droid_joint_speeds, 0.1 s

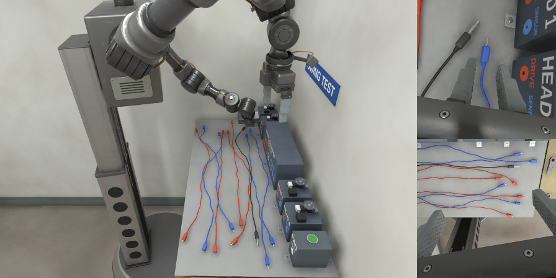R joints -39 139 38 124 -57 22 163, 446 -330 1239, 3 2 -100, 0 -100 -2, 110. L joints 33 11 -59 65 9 -88 114, 578 228 837, 28 51 -81, 94 -30 14, 26. Torso joints 916. Base. Camera 146 -963 1590, 13 82 -56, 98 -18 -3

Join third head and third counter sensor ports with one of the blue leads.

[0.04, -0.38, -0.12, -0.01, 0.17, -0.35, -0.32, 0.00, 0.00, -0.01, 0.00, -0.02, 0.00, 0.01, 0.00, 0.76, 0.002, 0.000, 0.000, 0.00]
